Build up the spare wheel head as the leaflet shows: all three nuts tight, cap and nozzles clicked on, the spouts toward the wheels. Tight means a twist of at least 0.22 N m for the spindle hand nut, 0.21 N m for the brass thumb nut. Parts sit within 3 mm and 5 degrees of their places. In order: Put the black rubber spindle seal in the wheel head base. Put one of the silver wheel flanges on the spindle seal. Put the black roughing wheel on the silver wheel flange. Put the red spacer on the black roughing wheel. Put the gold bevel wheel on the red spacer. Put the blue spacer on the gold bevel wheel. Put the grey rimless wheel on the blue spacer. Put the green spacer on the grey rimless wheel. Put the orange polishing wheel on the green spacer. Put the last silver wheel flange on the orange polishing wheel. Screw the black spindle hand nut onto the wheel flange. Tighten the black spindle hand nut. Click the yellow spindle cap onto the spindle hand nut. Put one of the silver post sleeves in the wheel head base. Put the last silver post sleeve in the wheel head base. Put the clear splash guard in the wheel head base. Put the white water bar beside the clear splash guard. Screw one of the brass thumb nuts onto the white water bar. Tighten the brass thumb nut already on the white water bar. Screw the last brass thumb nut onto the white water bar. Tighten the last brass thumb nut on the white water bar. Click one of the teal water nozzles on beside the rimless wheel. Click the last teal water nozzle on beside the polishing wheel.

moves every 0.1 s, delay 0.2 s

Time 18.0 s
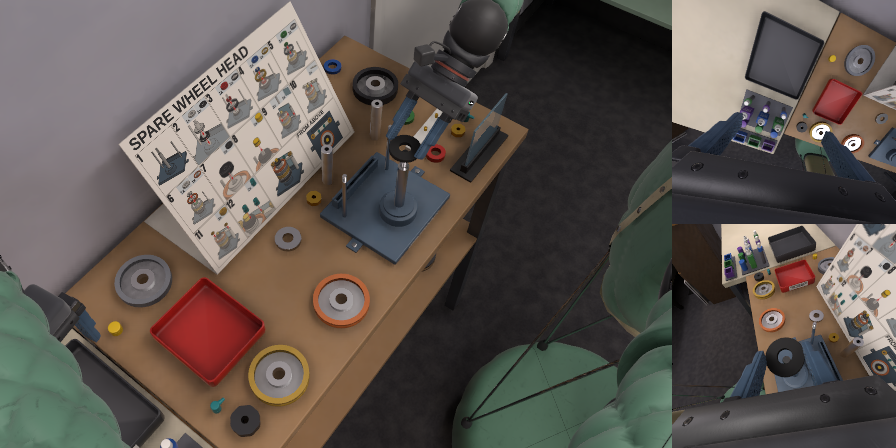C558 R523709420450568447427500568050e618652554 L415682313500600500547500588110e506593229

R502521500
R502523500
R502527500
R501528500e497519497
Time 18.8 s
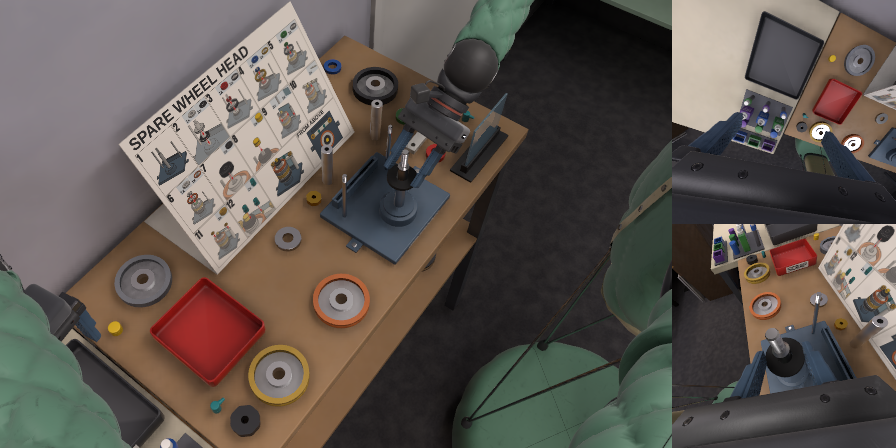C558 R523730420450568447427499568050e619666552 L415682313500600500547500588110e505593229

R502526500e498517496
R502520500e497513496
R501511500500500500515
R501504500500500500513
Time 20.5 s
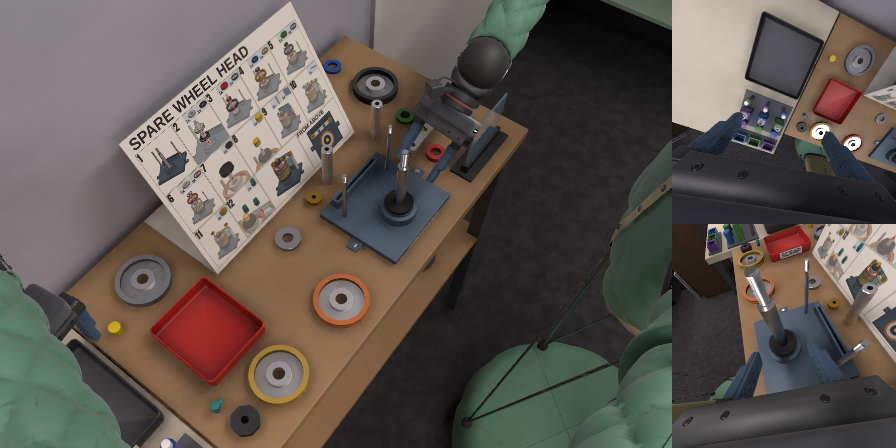C558 R530733430448568448429499570063e632665555 L415681313500600500547500588110e506593229

R502467529501506499500
R500473534501506499500
R498482538501506499500e526482503
R495492540500506500500e522487501
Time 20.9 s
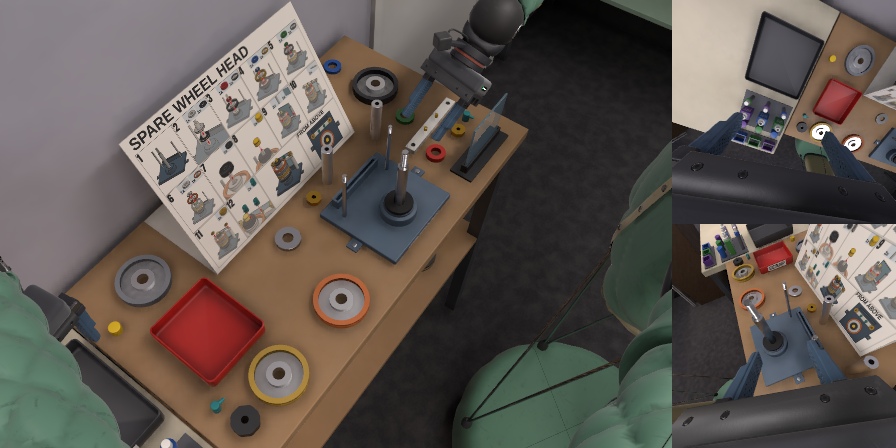C558 R531717442445569453434500576063e645653558 L414682313500600500547500588110e505593230

R489502542501507500500e513492500
R484509541501507499500e504498500
R475514541501507499500
R469519541501508499500
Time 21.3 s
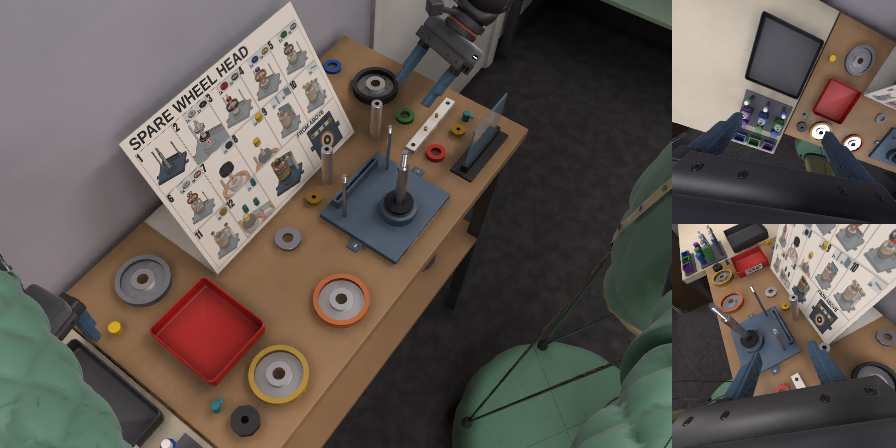C558 R527716460442570459442499582063e656647558 L415681313500600500547500588110e505593230

R463522540501508499500e476506500
R460524539501508499500e468505499
R458524538501508499500e465509498
R459525537501508499500e464511497
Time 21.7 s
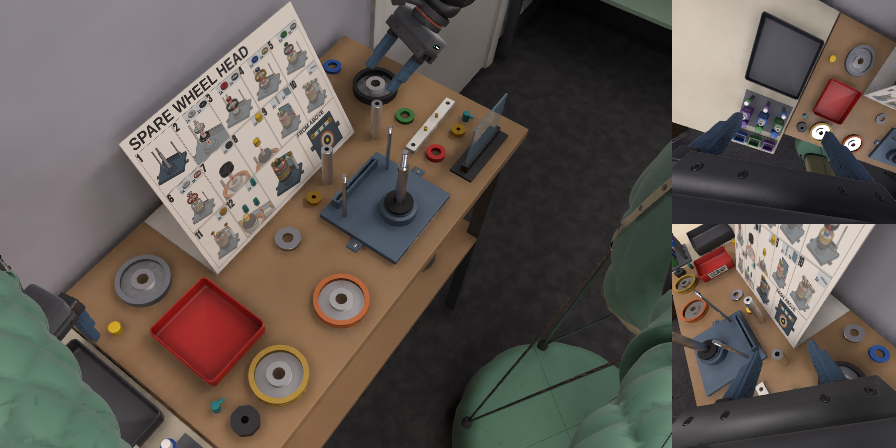C558 R512725478439572466452500588063e652649558 L414681313500600500547500588110e505593230

R459525537501509499500e465510497
R460524537501509500500e463511495
R465524532501507500500e467511495
R472523526501506499500e469512494
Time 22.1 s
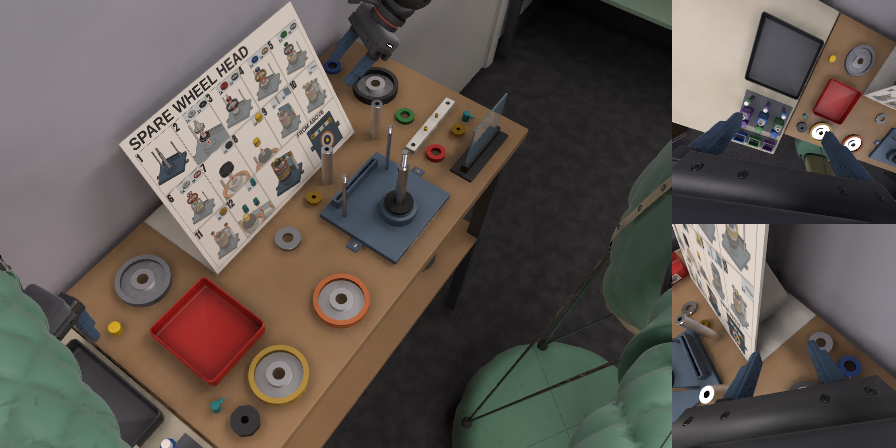C558 R493736494437573475463500593063e639652557 L414682313500600500547500588110e505593229

R480521518e476512495
R488519511500503500500e480512495
R496514505e486510496
R500507501e489506497
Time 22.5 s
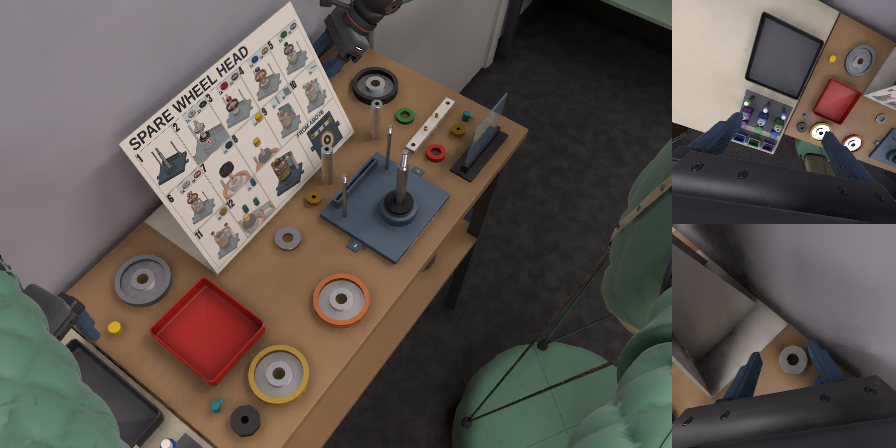C558 R481747504436574479469500595063e628657555 L414682313500600500547500588110e506593229

R502502500
R502500500
R501499500
hold
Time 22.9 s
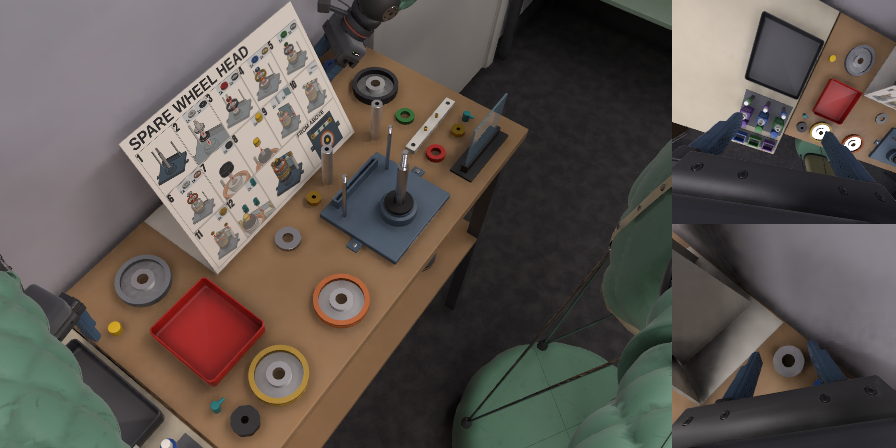C558 R481750505436574480471500596063e626659555 L415682313500600500547500588110e506593229

hold
R501502500
R501506500
R501512500
R501515500
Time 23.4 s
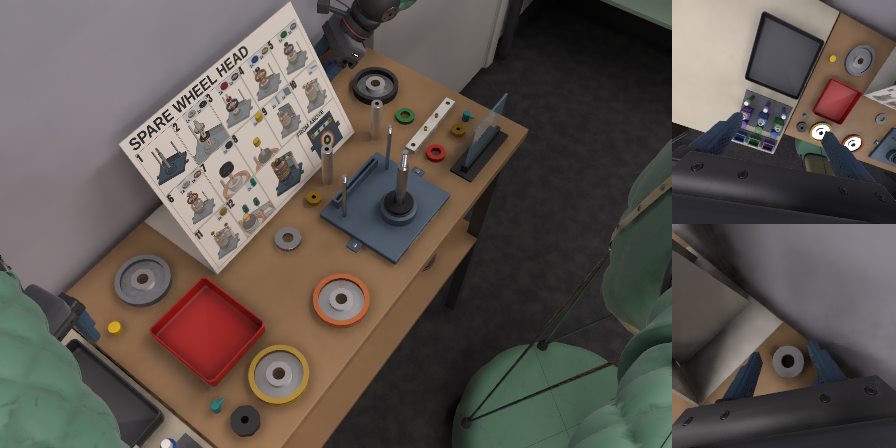C558 R480751505436574480471500596063e626659555 L415682313500600500547500588110e506593229

R501513500
R502508500500500500460
R502504500500500500460
R502500500500500500460
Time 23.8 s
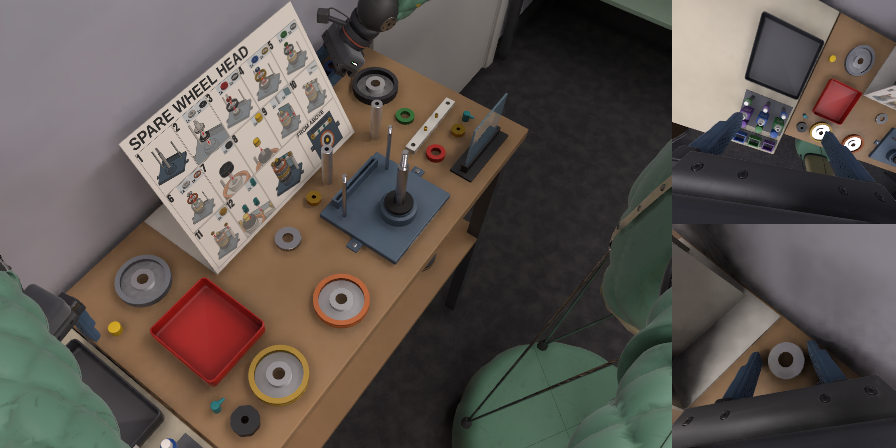C558 R480757505436574480470500596063e625663554 L414682313500600500547500588110e506593229

R502498500500500500460
R502498500500500500490
R501499500500500501490
R501499500500500501490
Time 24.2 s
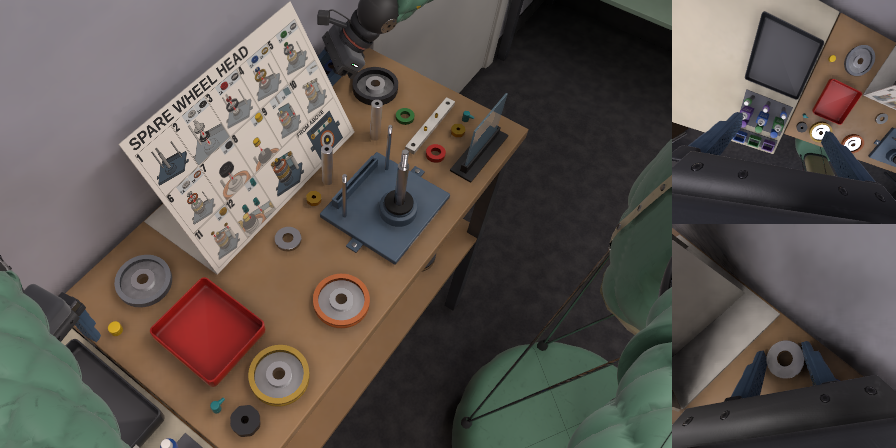C558 R480758505436574480470500596049e625663554 L415682313500600500547500588110e506593229

hold
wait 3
R501494500e492495499
R502489499
R506479496500499500500
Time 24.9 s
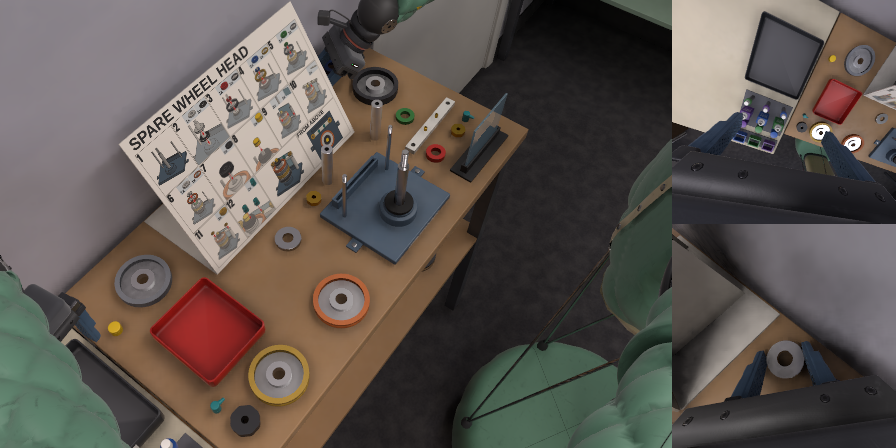C558 R480758505436574480470500596049e625664554 L415682313500600500547500588110e506593229

R511471491500498500500
R518463483500496500500
R525459475500494500500e512481504
R531457470500492500500e515479504
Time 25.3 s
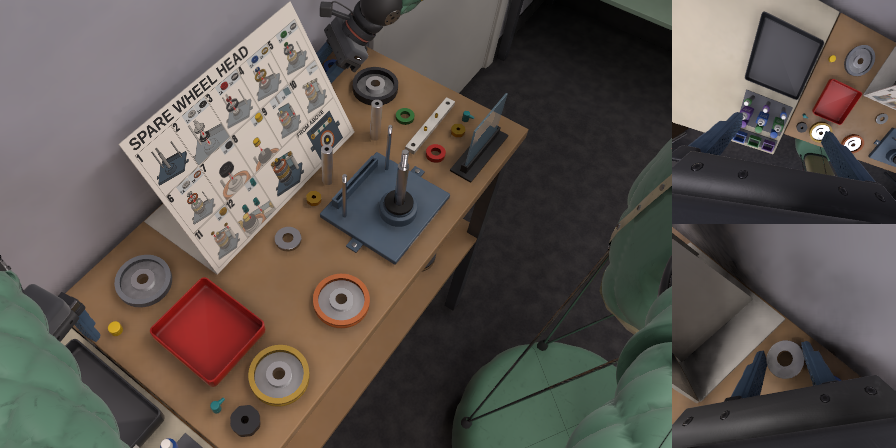C558 R482750503436574479469500595049e628659555 L414682313500600500547500588110e506593229

R535455466500491500500e518478504
R535456465499491500500
R535456464499491499500
R533460461500491499500
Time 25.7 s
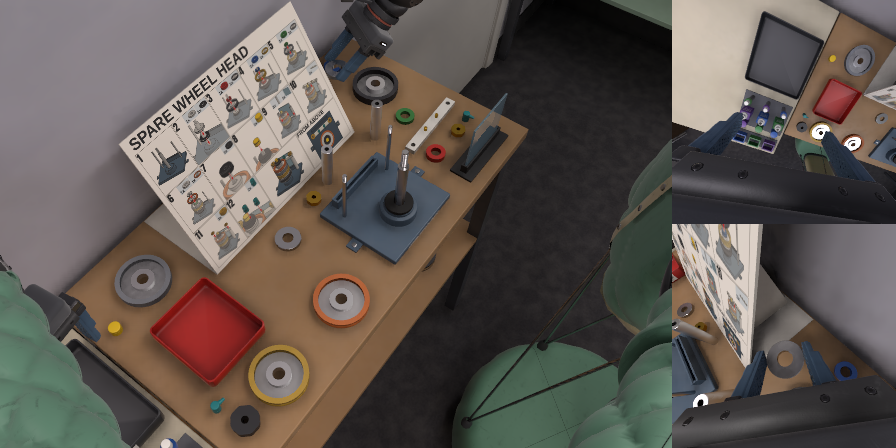C558 R494732491438574473459499591049e637650557 L415681313500600500547500588110e506593229

R530464457500491500500e503487501
R526470452499491500500e493487499
R521475448499491500500
R517482442500491500500
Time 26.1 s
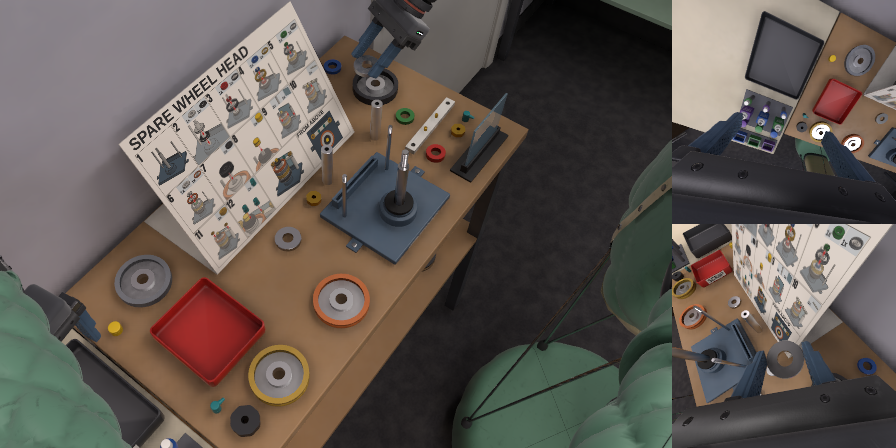C558 R508715474442574466448499585049e645644558 L415681313500600500547500588110e506593229

R516486437500491500500e463498496
R514488437500491500500e457498494
R513488438499491500500e454499492
R513491442499492500500e454499491
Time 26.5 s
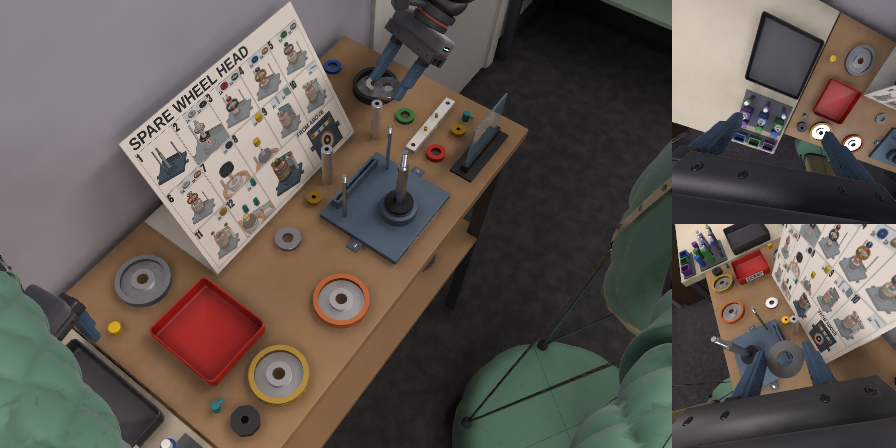C558 R516707449448574458437499578049e635641557 L415682313500600500547500588110e505593229

R510495454500494500500
R508500467500495500500
R506503479499497500500
R504504491
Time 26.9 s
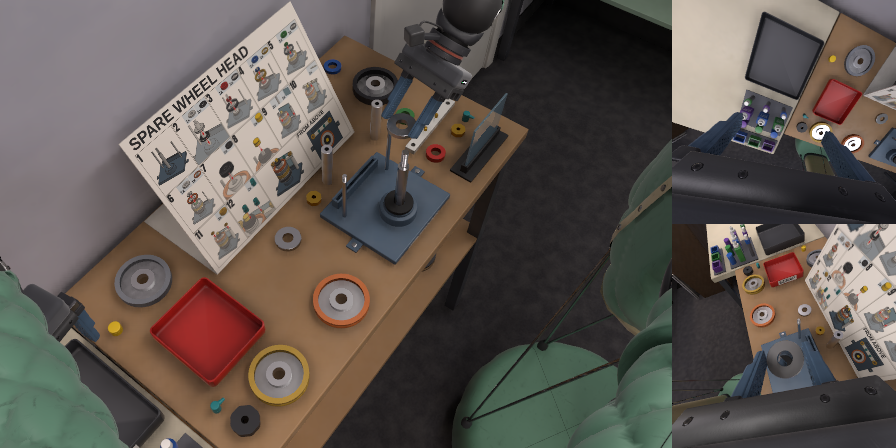C558 R521703425453574453429499570049e617641554 L414682313500600500547500588110e505592230

R503503498
R502501501
hold
hold
